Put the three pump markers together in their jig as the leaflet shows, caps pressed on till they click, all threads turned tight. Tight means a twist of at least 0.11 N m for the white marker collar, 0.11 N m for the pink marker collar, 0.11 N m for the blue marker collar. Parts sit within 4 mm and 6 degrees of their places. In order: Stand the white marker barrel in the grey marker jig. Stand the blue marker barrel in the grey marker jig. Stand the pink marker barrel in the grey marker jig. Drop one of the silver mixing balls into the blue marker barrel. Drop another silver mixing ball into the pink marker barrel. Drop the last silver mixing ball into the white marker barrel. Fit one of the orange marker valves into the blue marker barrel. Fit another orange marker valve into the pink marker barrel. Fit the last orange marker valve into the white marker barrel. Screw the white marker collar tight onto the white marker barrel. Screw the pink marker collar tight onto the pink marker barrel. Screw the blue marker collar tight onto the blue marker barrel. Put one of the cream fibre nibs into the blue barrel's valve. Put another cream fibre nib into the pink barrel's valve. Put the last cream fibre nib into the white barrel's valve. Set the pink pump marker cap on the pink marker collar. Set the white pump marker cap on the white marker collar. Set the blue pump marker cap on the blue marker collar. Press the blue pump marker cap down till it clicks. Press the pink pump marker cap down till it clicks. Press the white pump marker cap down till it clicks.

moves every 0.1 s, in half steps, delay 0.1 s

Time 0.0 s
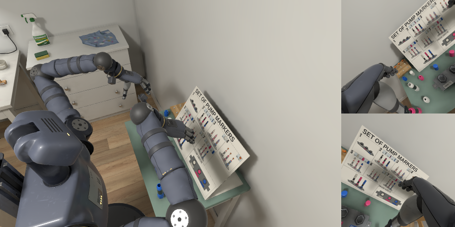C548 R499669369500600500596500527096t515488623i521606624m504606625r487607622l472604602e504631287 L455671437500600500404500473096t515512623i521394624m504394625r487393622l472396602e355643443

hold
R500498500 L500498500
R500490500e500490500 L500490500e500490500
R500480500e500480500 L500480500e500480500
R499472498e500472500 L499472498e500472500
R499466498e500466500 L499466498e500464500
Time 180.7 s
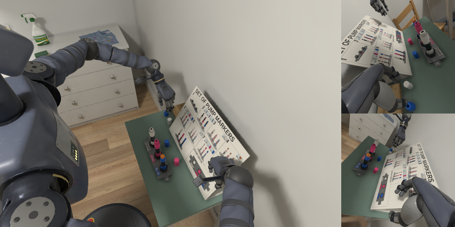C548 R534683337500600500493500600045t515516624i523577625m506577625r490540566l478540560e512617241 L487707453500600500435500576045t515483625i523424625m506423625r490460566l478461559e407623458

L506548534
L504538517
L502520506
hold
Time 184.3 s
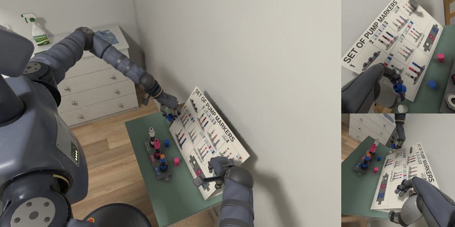C548 R534683337500600500493500600045t515516624i523577625m506577625r490540566l478540560e512617241 L494699424499600500402499518018t515470624i524437625m506436625r490457556l478458551e407612460

L498476402502454499500
L492484402502456499500
L485490402500456500500e572546467
L478496403500454500500e583550455
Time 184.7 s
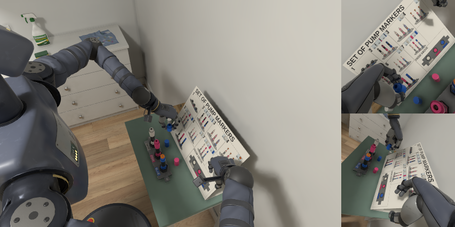C548 R534683337500600500493500600045t515516624i523577625m506577625r490540566l478540560e512617241 L493693403500600500401500485018t515470624i524437625m506436625r490457556l478458551e415623456

L476500405500456500500t503486496e588556443
L477504412500468500500e577552439
L480508422
L485512442501496502500
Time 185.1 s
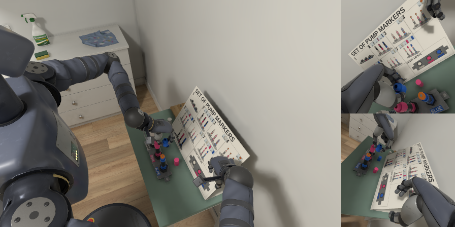C548 R534683337500600500493500600045t515516624i523577625m506577625r490540566l478540560e512617241 L488693382501600500410500456018t516470624i524437625m506436625r490457556l478458551e432634445

L488518465
L494514484
hold
hold
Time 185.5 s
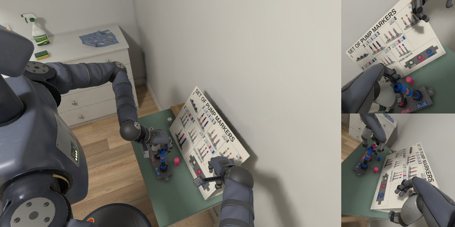C548 R534683337500600500493500600045t515516624i523577625m506577625r490540566l478540560e512617241 L485696373500600500411500455018t516470624i524437625m506437625r490457556l478458551e438639438

L499504498
L497508500
L497510500
L500510500
